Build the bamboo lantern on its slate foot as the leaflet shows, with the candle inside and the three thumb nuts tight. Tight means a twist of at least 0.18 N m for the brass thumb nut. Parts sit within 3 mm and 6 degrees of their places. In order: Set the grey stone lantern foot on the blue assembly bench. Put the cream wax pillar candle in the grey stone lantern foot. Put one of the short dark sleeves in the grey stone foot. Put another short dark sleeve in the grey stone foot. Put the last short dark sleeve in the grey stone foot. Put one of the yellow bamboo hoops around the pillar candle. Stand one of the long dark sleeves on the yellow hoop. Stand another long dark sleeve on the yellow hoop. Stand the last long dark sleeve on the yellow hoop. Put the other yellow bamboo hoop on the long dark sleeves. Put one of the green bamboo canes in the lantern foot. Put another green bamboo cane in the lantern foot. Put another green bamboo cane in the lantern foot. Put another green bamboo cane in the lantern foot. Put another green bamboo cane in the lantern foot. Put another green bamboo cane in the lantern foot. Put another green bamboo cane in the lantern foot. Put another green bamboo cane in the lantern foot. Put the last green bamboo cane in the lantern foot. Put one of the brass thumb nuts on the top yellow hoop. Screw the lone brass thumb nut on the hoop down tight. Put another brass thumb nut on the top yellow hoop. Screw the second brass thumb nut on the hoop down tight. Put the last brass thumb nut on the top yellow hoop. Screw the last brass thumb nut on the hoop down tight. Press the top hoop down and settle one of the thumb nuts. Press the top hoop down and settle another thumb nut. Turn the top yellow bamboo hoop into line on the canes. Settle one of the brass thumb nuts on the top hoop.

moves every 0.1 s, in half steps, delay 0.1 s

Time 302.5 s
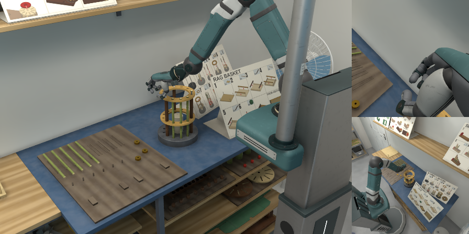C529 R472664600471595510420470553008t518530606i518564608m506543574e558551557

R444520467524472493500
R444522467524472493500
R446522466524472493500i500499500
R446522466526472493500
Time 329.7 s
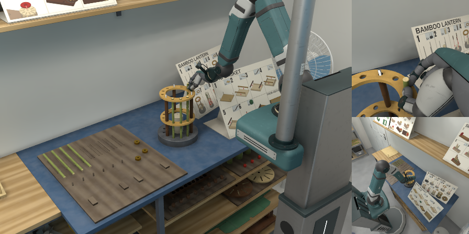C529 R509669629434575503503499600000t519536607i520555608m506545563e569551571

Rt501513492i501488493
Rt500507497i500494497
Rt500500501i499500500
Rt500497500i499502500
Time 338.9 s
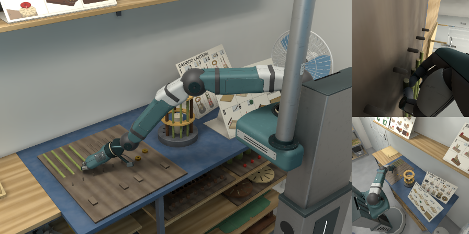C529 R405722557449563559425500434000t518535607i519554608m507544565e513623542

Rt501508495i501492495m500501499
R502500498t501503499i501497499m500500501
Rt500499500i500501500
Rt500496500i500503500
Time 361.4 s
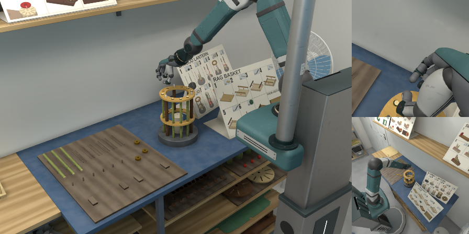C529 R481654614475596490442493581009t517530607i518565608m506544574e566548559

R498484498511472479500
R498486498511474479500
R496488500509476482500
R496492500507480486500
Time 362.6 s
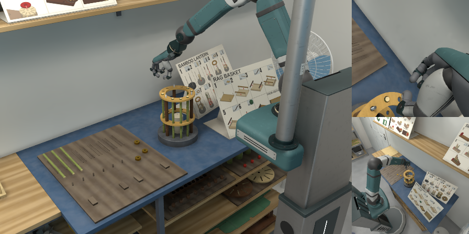C529 R481650614500600500419500558009t517530607i518565608m506544574e566548558

B476500500
B485500500
B495500497
B500500491
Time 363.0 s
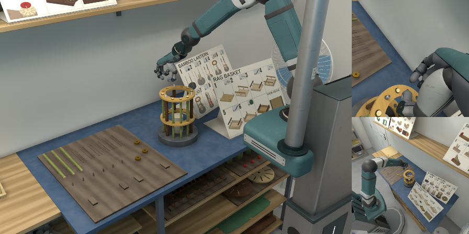C529 R486649606500600500419500558009t517530607i518565608m506544574e570548551

B501500483
B500500476
R502498500 B500500469
B500500462
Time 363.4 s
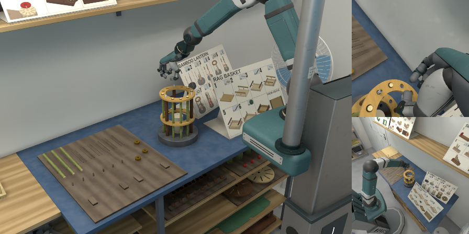C529 R489650612500600500421500562009t517530607i518565608m506544574e572548553

B500500455
R502500502 B500500449
B500500443
B500500437
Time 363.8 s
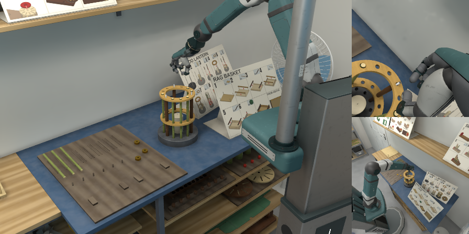C529 R503650627500600500430500571009t517530607i518565608m506544574e577548557

B500500432
B500500428
R502498500 B500500424
B500500421
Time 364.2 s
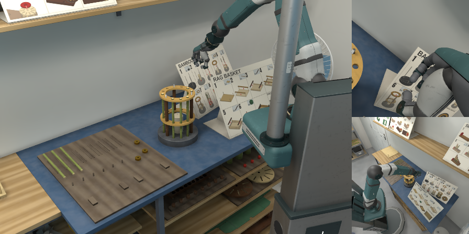C529 R527650647500600500445500584009t517530607i518565608m506544574e586548563

B500500418
R502500500 B500500416
B500500415
B500500414
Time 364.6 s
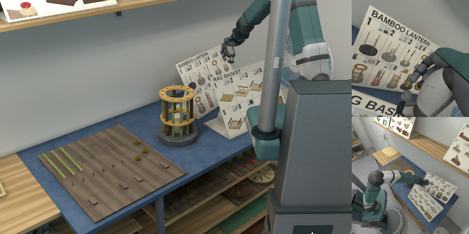C529 R561650663500600500467500594009t517530607i518565608m506544574e598548568

B500500414
B500500414
B500500416
B500500418
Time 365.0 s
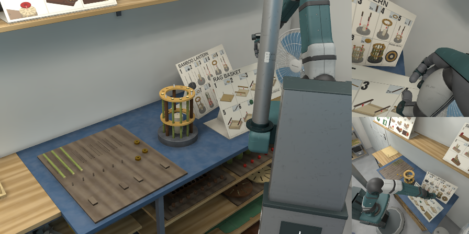C529 R600650671500600500492500600009t517530607i518565608m506544574e612548569

B500500420
B500500424
B500500428
R500500500 B500500433
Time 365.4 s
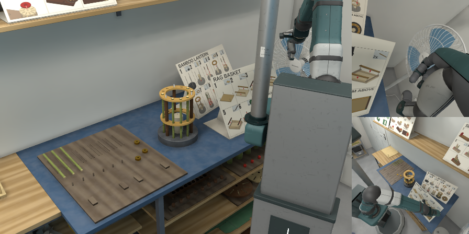C529 R637650669500600500515500599009t517530607i518565608m506544574e625548567

B500500437
B500500442
B500500449
B500500455
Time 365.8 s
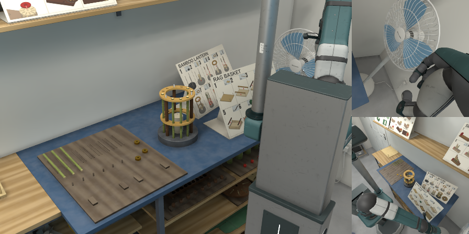C529 R666650661500600500534500594009t517530607i518565608m506544574e635548564

B500500462
R498500500 B500500468
B500500476
B500500483
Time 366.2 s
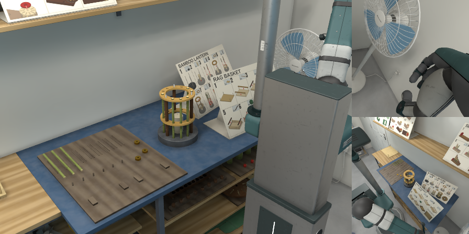C529 R682650654500600500544500590009t517530607i518565608m506544574e640548561

R498500500 B500500491
B497500497
B485500500
B469500501
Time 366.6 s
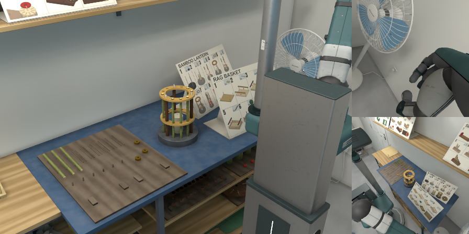C529 R686650651500600500547500588009t517530607i518565608m506544574e641548560

B456500502
B450500502
B451500502
B459500501
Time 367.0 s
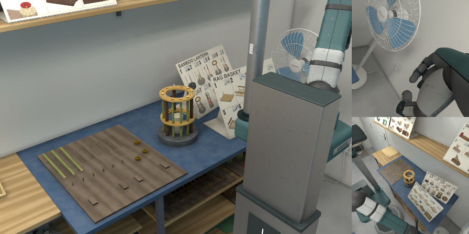C529 R673649641500600500547500588009t517530607i518565608m506544574e629548549

B473500501
hold
B499500505
B501500511
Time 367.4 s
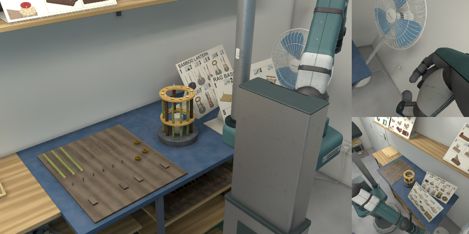C529 R663649632500600500547500588009t517530607i518565608m506544574e619548541

B500500518
B500500525
R498498500 B500500532
B500500539
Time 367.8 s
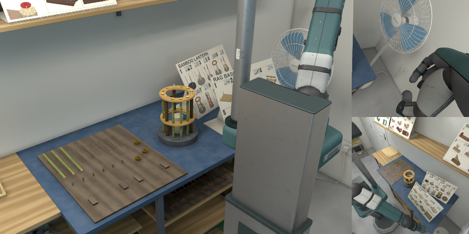C529 R657650636500600500543500591009t517530607i518565608m506544574e617548543

B500500545
B500500551
R498500500 B500500557
B500500561
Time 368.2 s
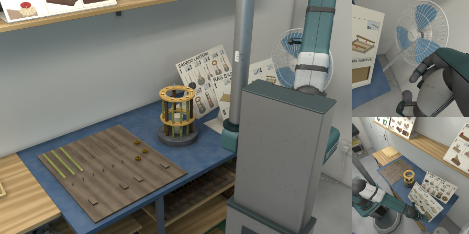C529 R638650644500600500530500595009t517530607i518565608m506544574e611548546

B500500566
B500500571
B500500575
B500500578
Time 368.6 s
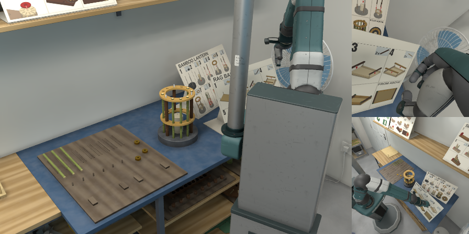C529 R609650651500600500511500599009t517530607i518565608m506544574e601548549

B500500580
R498500500 B500500583
B500500586
B500500586
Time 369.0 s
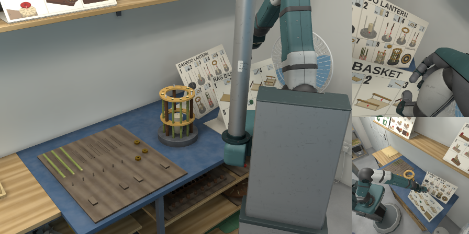C529 R572650651500600500488500599009t517530607i518565608m506544574e588548551

B500500587
B500500586
B500500586
B500500585
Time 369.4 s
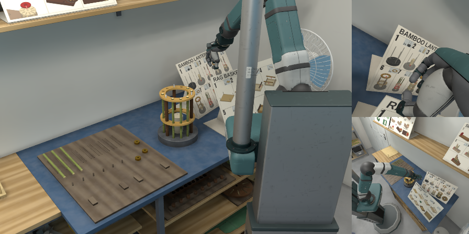C529 R533650642500600500463500593009t517530607i518565608m506544574e574548548

B500500584
B500500581
B500500578
B500500575
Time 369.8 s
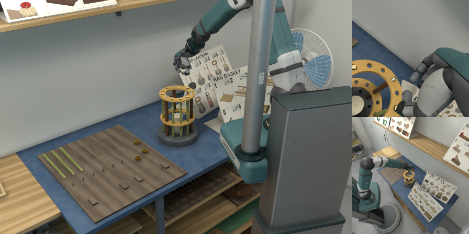C529 R499650623500600500441500581009t517530607i518565608m506544574e562548543

B500500571
B500500566
B500500561
R502500500 B500500556
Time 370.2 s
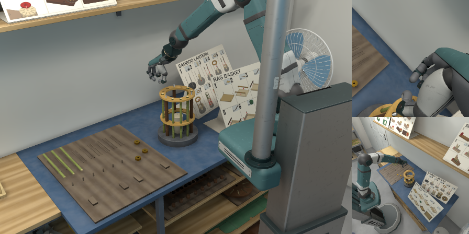C529 R474650601500600500426500567009t517530607i518565608m506544574e553548536

B500500551
B500500545
R500498502 B500500538
B500500531
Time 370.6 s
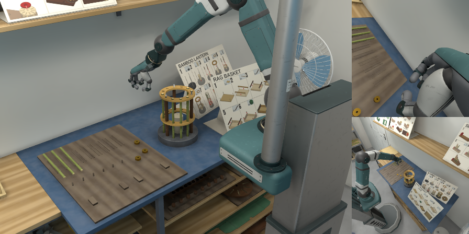C529 R459650582500600500416500554009t517530607i518565608m506544574e547548530

B500500525
B500500518
R502500502 B500500511
B501500504
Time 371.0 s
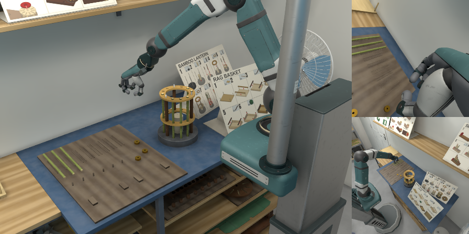C529 R453650572500600500412500548009t517530607i518565608m506544574e544548527

B509500501
B519500500
B523500500
B515500499
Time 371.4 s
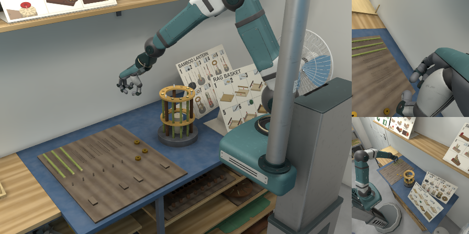C529 R451649574500600500412500547009t517530607i518565608m506544574e542548529

hold
hold
hold
hold
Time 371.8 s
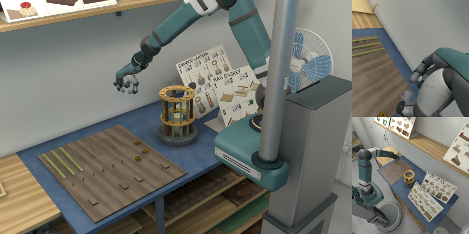C529 R448649577500600500412500547009t517530607i518565608m506544574e539548532

hold
hold
R494506494504494500500
R482518493508488500500t500499500i500499500
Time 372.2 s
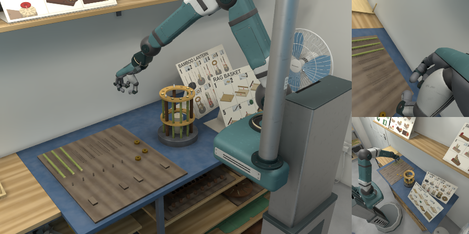C529 R448650577500600500412500547009t517530607i518565608m506544574e539548532

R471530487512482501500t500501500
R465538482516476501500
R459542478520472501500t500501500
R455546476520470503500i500499499
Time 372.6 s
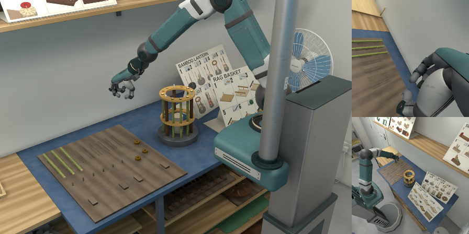C529 R443655575499600508407496535009t517530607i518564608m506544574e534550533

R453548476522470503500i500499500
R455548474522470503500
R455548474522470503500
R453548474524470503500
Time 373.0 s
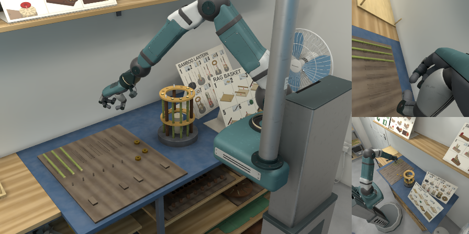C529 R433665571494597523401491513008t517531607i518564608m506544574e525557534

R453550474524472503500
R453552474524472505500i500499499
R455552474524472505500t500501500
R453550474526472505500t500500499
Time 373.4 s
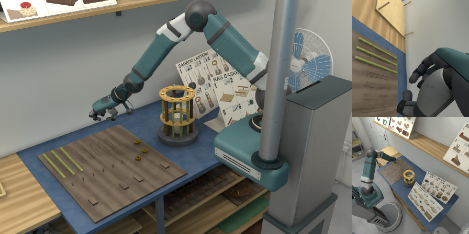C529 R422676566486591538401489490008t517531607i518563608m506544574e515565533

R453552474526474505500t500502499i500497499m500500499
R453552472526474505500t501500500i500500501m500500501
R453552474526474505500t500502499i500498499m500500499
R453554474528474507500t500500501i500500501m500500501
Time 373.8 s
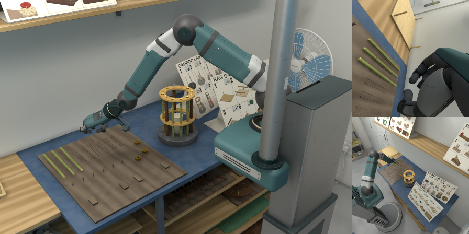C529 R412686562475582551406491468006t517532606i518562607m506544573e506576532

R453554474528476507500
R453554474528476507500t500499500i500500501
R455554474526478507500t500501500
R461556478524482505500t500501500
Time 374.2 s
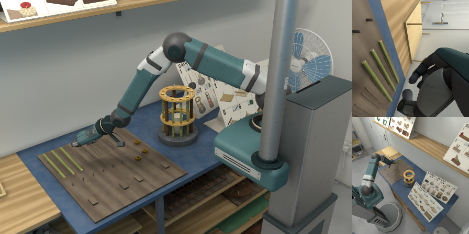C529 R401697557461569561413495450006t518532606i518562608m506543574e498590530

R473552485516488503500
R488544491508494502500
R496524494
R500508498
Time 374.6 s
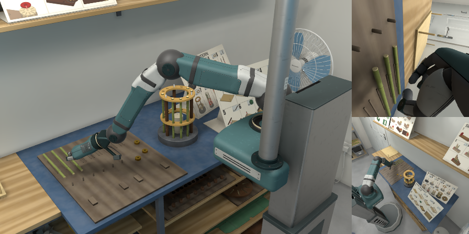C529 R395708554454561565419500442005t518533607i518562608m506543574e493602529

R500500500500500502500
hold
hold
R500514498
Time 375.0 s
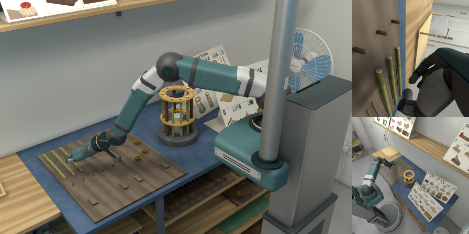C529 R395709554453560565419500442005t518533607i518562608m506543574e493604529

R500530498
R502542500
R502544500
R502536500
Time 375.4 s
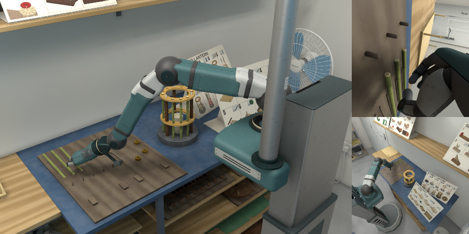C529 R395715554453560565419500442005t518533607i518562608m506543574e492608529

R502526500
R500518500
R502514500
hold
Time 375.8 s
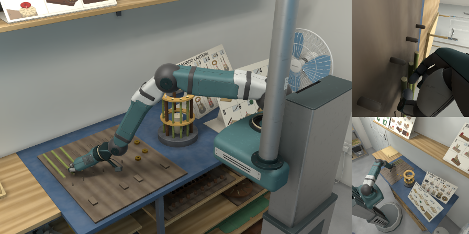C529 R395721554453560565419500442005t518533607i518562608m506543574e491614529

Ri500500499
R500502500t500504500i501494500
Ri501495500
Rt500504500i501495500
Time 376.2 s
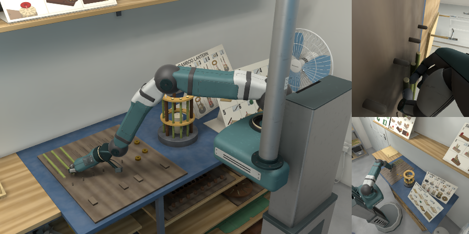C529 R395721554453560565419500442004t518533607i518561608m506543574e491614529

Ri500495500
Ri500495500
Rt500497499i500499499
Rt501504496i501494496m500500498
